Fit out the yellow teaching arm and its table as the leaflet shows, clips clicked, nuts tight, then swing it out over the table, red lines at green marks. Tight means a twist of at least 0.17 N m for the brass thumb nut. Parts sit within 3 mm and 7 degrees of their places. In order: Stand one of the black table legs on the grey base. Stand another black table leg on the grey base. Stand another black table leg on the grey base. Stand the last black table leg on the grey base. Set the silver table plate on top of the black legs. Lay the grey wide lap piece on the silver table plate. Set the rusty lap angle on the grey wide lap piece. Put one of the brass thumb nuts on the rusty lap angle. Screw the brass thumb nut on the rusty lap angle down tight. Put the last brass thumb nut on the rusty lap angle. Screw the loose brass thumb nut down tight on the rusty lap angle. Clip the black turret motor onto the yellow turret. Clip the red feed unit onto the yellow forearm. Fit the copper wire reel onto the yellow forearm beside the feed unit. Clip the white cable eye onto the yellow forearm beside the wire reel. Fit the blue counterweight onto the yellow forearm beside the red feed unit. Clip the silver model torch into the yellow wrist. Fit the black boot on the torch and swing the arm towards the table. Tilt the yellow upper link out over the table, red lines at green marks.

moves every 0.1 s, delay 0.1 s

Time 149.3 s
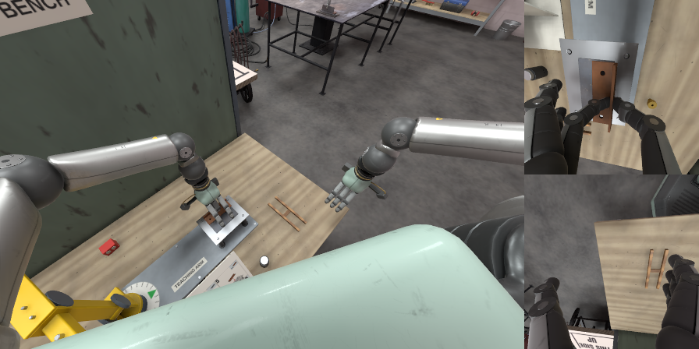C557 R576657334503599516430514430126t500414638i523585640m500585640r477584640e630553288 L452674327509599490430514570000t500509644i523422645m500494646r477422645e395571289

hold
hold
hold
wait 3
L498499498
hold
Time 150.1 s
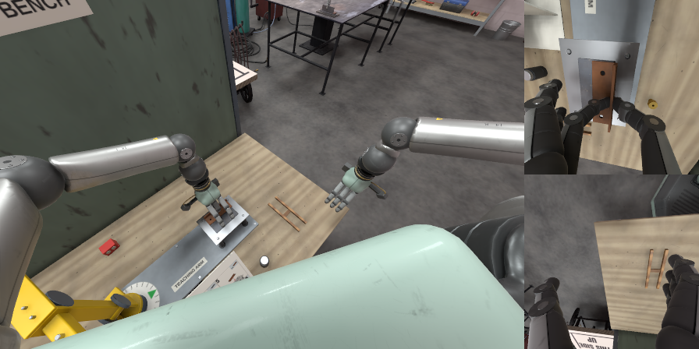C557 R576657334503599516430514430126t500414638i523585640m500585640r477584640e630553288 L452674327510599490430514570000t500509644i523422645m500494646r477422645e395572289

hold
L500498499
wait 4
L498501499500499500500
L497503500500498499500
L498504500
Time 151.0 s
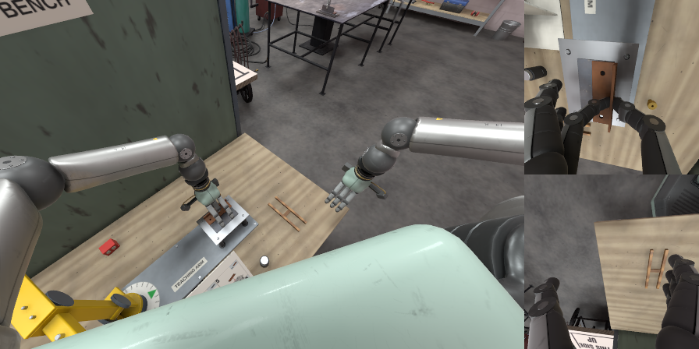C557 R576657334503599516430514430126t500414638i523585640m500585640r477584640e630553289 L451675327510599490430514570000t500509644i523422645m500494646r477422645e395572289

L499503500
L500503499
L500503499
L500503498
L499503498
